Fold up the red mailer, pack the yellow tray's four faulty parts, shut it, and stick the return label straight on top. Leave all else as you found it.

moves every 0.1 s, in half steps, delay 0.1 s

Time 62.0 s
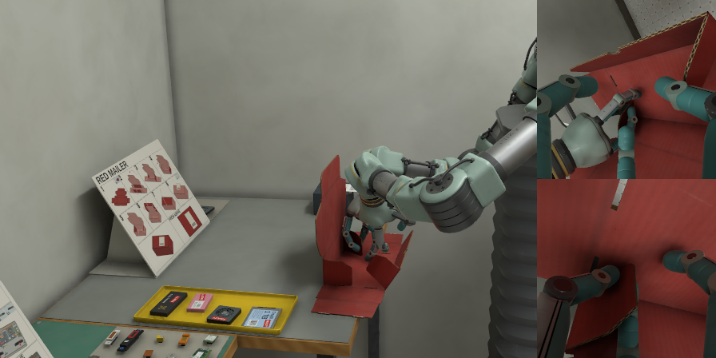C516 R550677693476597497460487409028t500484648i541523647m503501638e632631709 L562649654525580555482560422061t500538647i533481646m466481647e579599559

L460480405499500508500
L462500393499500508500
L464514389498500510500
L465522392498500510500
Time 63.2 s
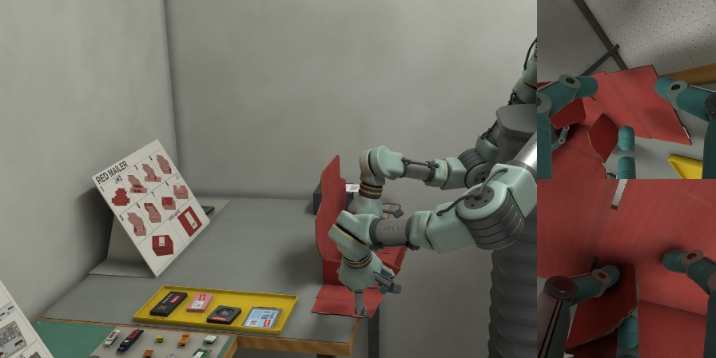C516 R550677693476597497460487409028t500484648i541523647m503501638e632631709 L546675609517582554476557421061t500538647i533481646m466481647e592604540

L502542505
L502520505
hold
hold
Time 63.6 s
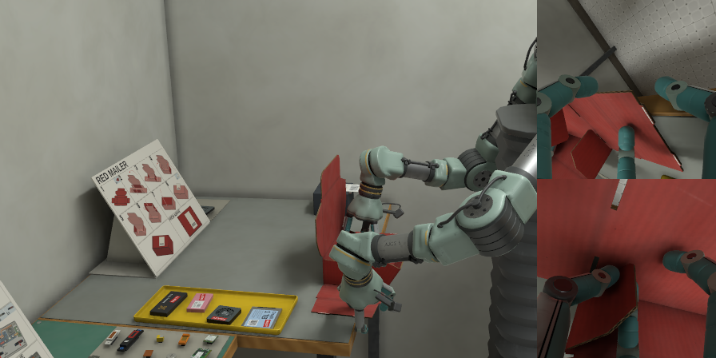C516 R550677693476597497460487409028t500484648i541523647m503501638e632631709 L547681609516583554475556421061t500538647i533481646m466481647e592607543

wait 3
L499496502
hold
hold
L502498501
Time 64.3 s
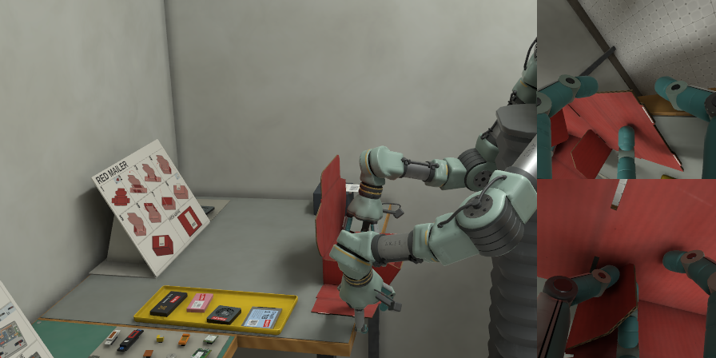C516 R550677693476597497460487409028t500484648i541523647m503501638e632631709 L547681610516583554475556421061t500538647i533481646m466481647e592607543

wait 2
L506498517
L511496532
L512486537
L507472526
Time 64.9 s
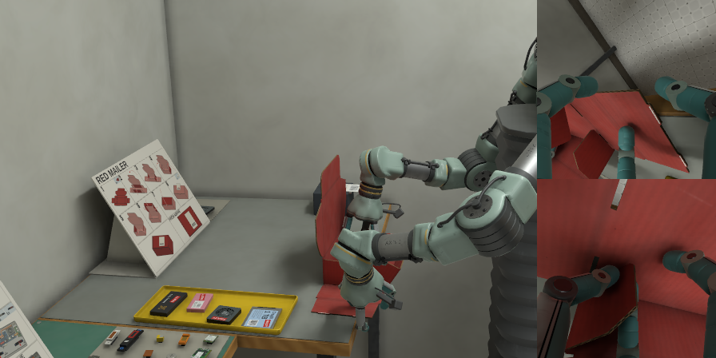C516 R550677693476597497460487409028t500484648i541523647m503501638e632631709 L548680613516583554475556421061t500538647i533481646m466481647e592607544

L503460514
L501450509
L502440511498500499500
L503430520496500500500
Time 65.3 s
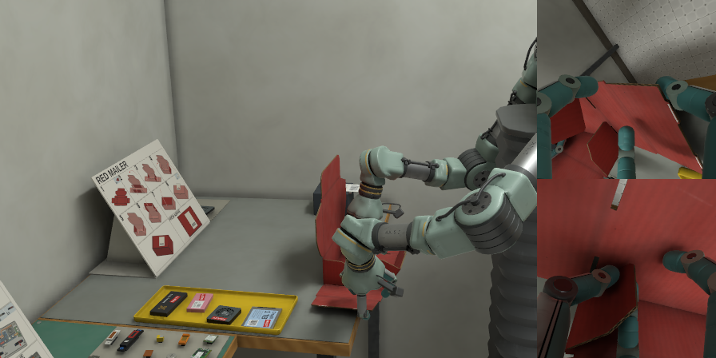C516 R550677693476597497460487409028t500484648i541523647m503501638e632631709 L549673616516583553475556421061t500539647i533481646m466481647e591603541

L506426530493500502500
L508426535492500503500t500499500
L511430543490500503500
L513434550490500503500
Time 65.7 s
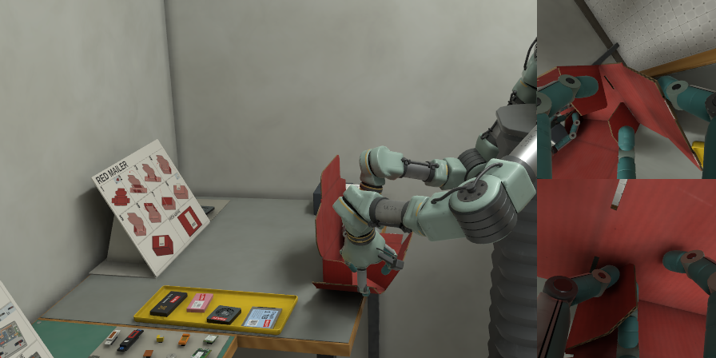C516 R550677693476597497460487409028t500484648i541523647m503501638e632631709 L550660621515585550475552418062t500539647i533481646m466481647e587597540

L514440559490502503500
L516446564490502503500t500498500
L516454569490500503500
L517462571490500503500
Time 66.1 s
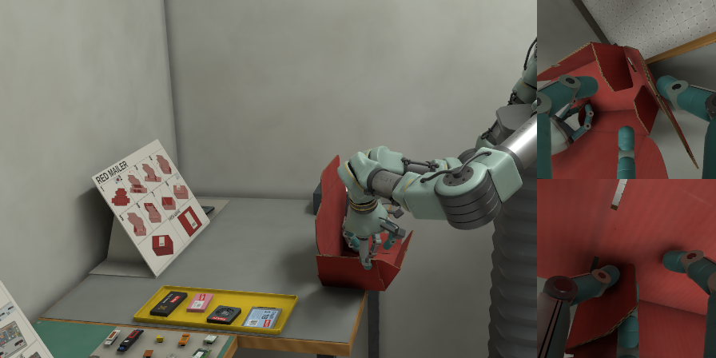C516 R550677693476597497460487409028t500484648i541523647m503501638e632631709 L552650631513589544473546415062t500539647i533481646m466481647e580593547

L518472569491500501500t500498499
L515480562493500502500
L510488540t500498499
L506496517
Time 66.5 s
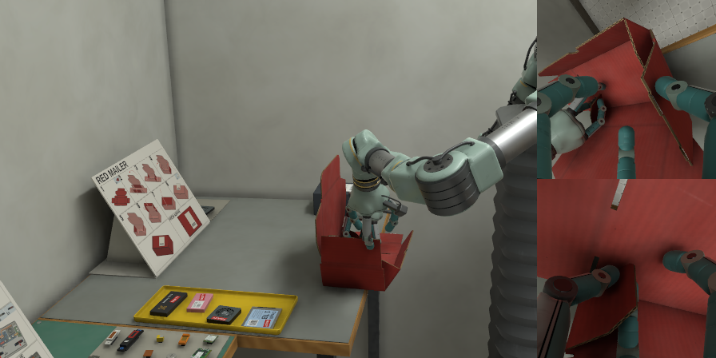C516 R550677693476597497460487409028t500484648i541523647m503501638e632631709 L555645643512591539473541413061t500539646i533481646m466481647e575591556

Lt500498500
L500498500500500500500
L500498500
hold
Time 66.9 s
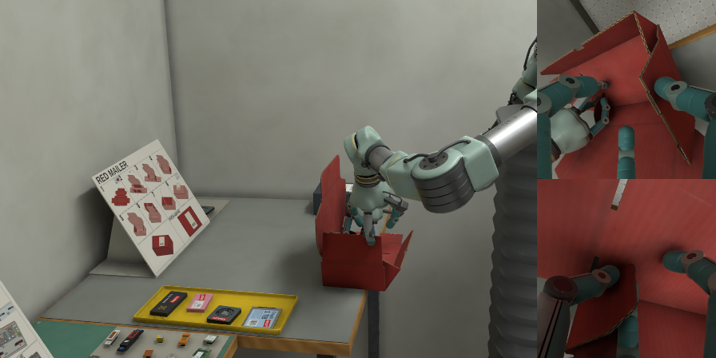C516 R550677693476597497460487409028t500484648i541523647m503501638e632631709 L555645644512591539473541413061t500538646i533481646m466481647e575591556

Lt500499500
hold
L498504489t500508500i507496500m493496500
L491512467504500500500t500514500i510494500m490494500
L481520439507500498500t500515499
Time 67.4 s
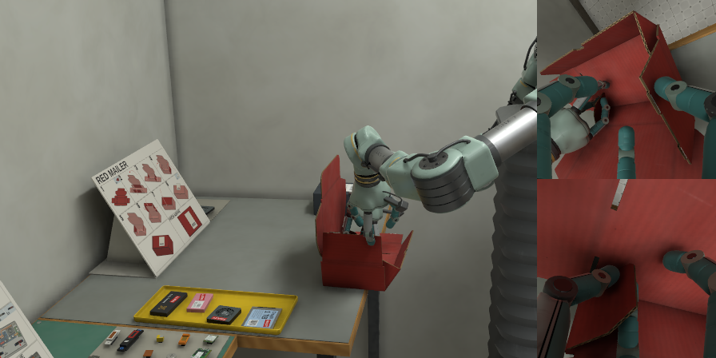C516 R550677693476597497460487409028t500484648i541523647m503501638e632631709 L555645643512591539473541413068t500542647i536479647m464479647e576591554

L469528413508500497500t500511499
L455526399501500498500
L442520396490500503500t500500501
L435516397484500507500t500496501
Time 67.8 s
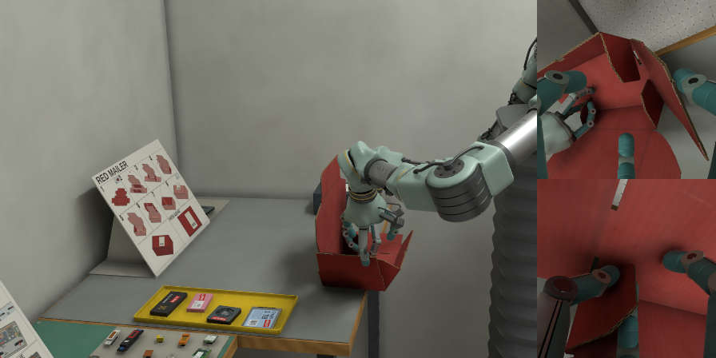C516 R550677693476597497460487409028t500484648i540523647m503501638e632631709 L549650627513590542474544414087t500556646i543475646m457475647e581591544

L434522399483500506500t500495501
L442538400
L451554404493500502500t500498500
L468572423
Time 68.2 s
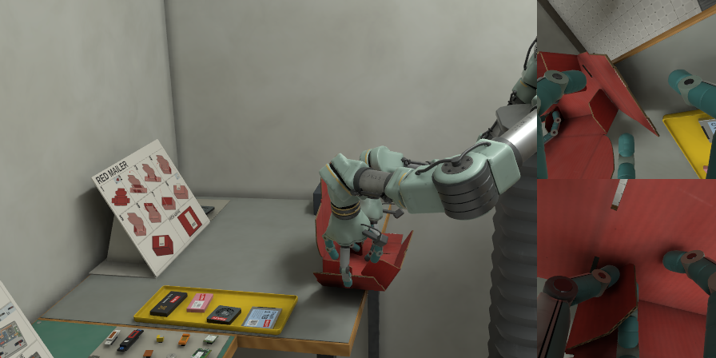C516 R550677693476597497460487409028t500484648i541523647m503501638e632631709 L537655608510594534472535411084t500551647i543475646m457475647e582590540

L483588455
L498594495
L510588525
L514554542
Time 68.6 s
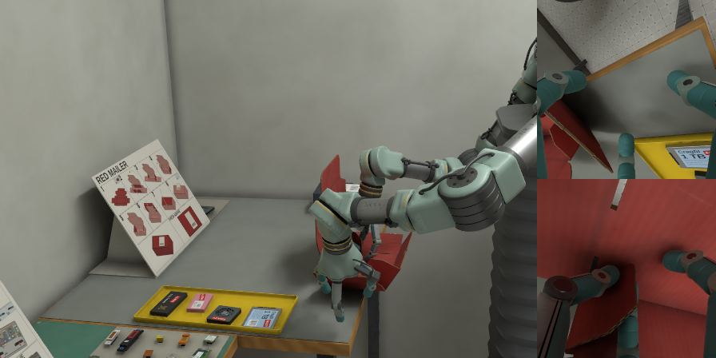C516 R550677693476597497460487409028t500484648i541523647m503501638e632631709 L534671601511594533472535411084t500550647i543475646m457475647e584598545

L513508544
L516472547
L514444542
L512426541
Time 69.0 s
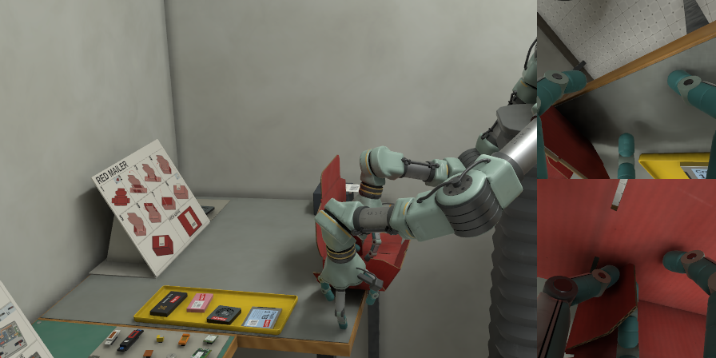C516 R550677693476597497460487409028t500484648i541523647m503501638e632631709 L537673609510594532472534410084t500550647i543475646m457475647e583598547

L515426549
L523436556502500501500
L530446555502498505500
L545468539504494512500
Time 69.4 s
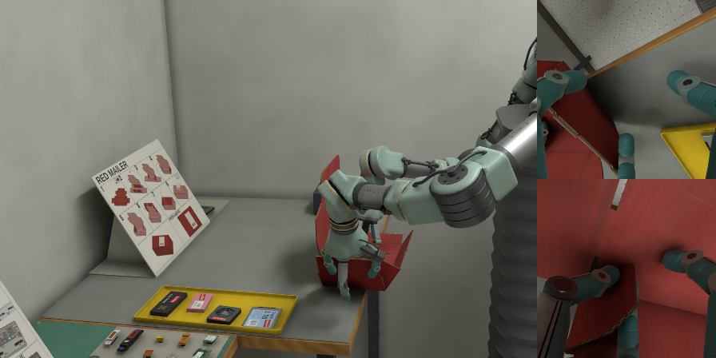C516 R550677693476597497460487409028t500484648i541523647m503501638e632631709 L540660617509594533472534410084t500550647i543475646m457475647e581593546

L565496521506490524500
L584518505509488533500
L592526499510486536500
L584526505513486537500
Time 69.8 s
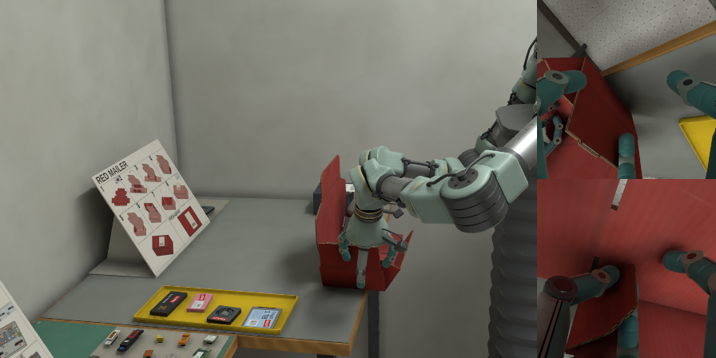C516 R550677693476597497460487409028t500484648i541523647m503501638e632631709 L552660621492593536473533410084t500550647i543475646m456475647e590598536

L566524517515484538500
L549524530517484539500
L537522538518482537500
L522516543514484531500
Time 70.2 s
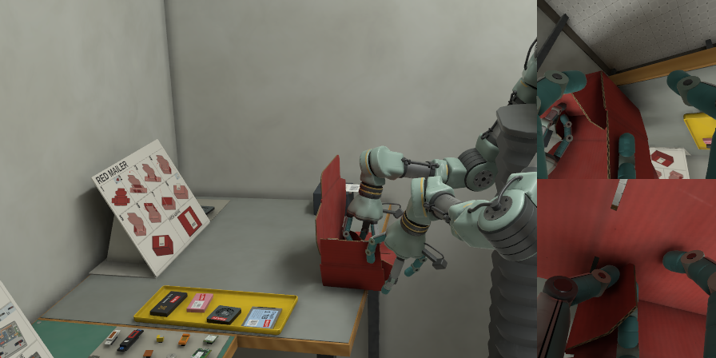C516 R550677693476597497460487409028t500484648i540523647m503501638e632631709 L563664624466584543474535410084t500550647i543475646m456475647e604609533

L508508546505488519500
L486498542499494504500m501499500
L465494534495498490500
L454490525494500483500
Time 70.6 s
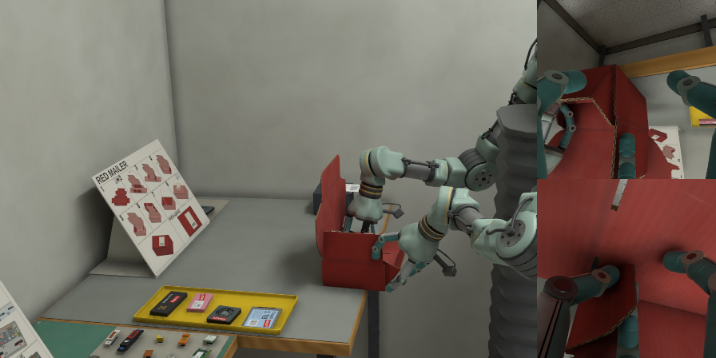C516 R550677693476597497460487409028t500484648i540523647m503501638e632631709 L563666632456579543477536410083t500550647i543475646m457476647e605616540

L453490521493500480500m500498500
L459490518494500483500
L464492516496500488500m500497500
L474494511497500492500
